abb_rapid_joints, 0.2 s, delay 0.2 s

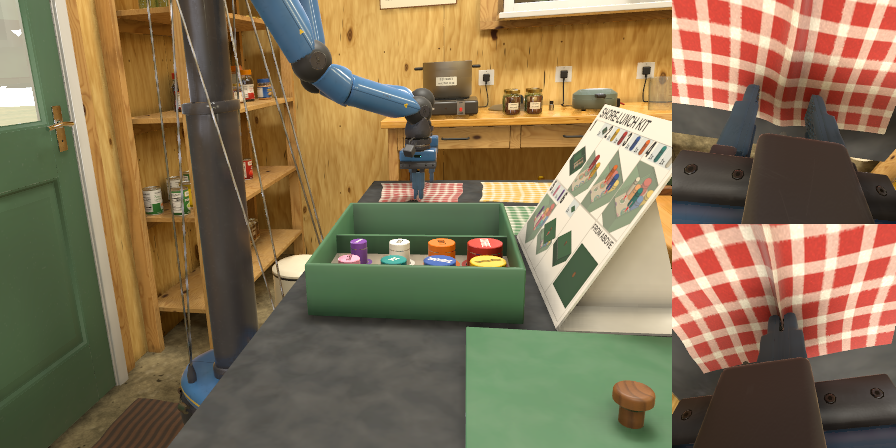R joints -39 22 49 0 -71 -55, 437 74 13, 0 0 -100, 100 7 0, 2. L joints 5 0 82 0 -82 -91, 423 244 26, 0 0 -100, -100 -7 0, 46. Torso joints 831. Base. Camera 650 -1425 357, -28 92 -27, 96 28 -5
T_ROB_R: MoveAbsJ [-39.0,22.1,49.2,0.1,-71.3,-54.8], vmax, fine, tool0;
T_ROB_R: g_MoveTo 2.1;
T_ROB_L: MoveAbsJ [4.9,-0.1,81.6,0.1,-81.7,-90.9], vmax, fine, tool0;
T_ROB_L: g_MoveTo 46.1;
Set_torso [831.3];
Set_base [0.0,0.0,0.0];

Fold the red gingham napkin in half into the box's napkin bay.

T_ROB_R: MoveAbsJ [-38.9,22.3,48.5,0.0,-70.7,-54.9], vmax, fine, tool0;
T_ROB_R: g_MoveTo 4.5;
T_ROB_L: MoveAbsJ [4.8,0.6,78.6,0.1,-79.4,-90.8], vmax, fine, tool0;
Set_base [0.1,-0.1,0.0];
